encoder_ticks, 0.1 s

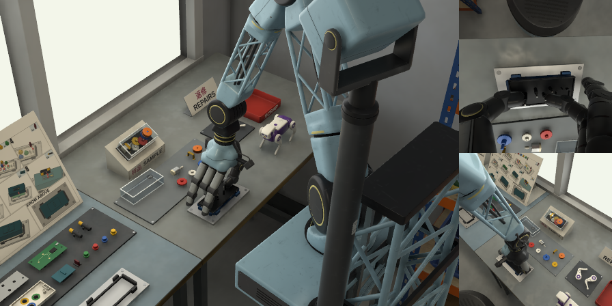R joints 32 37 20 130 -21 19 -87, 528 -96 831, -1 9 -100, -3 100 9, 34, tips 0 -31 158, 30 97 176, 0 26 160, -30 97 176. Torso joints 515. Camera -540 1043 2237, 52 -57 -63, -73 -68 1
2411,2466,2273,3522,1807,2260,1057,34,0,-31,158,30,97,176,0,26,160,-30,97,176,515

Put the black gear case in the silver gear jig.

2410,2468,2271,3522,1806,2255,1059,19,0,-26,156,30,96,176,0,20,157,-30,96,176,515
